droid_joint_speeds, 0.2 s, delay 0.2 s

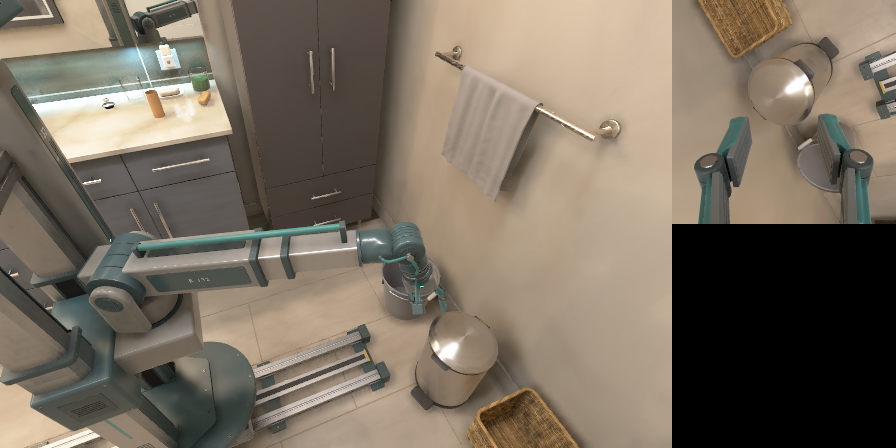R joints 21 97 42 127 -4 -75 -81, 708 -267 818, 32 -20 -92, -81 45 -38, 51. Torso joints 460. Base. Camera 312 -630 1559, 26 68 -69, 93 -37 0

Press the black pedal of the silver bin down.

[-0.01, -0.38, 0.018, 0.012, 0.05, 0.40, 0.46, 0.64, 0.000, 0.000, 0.000, 0.00]
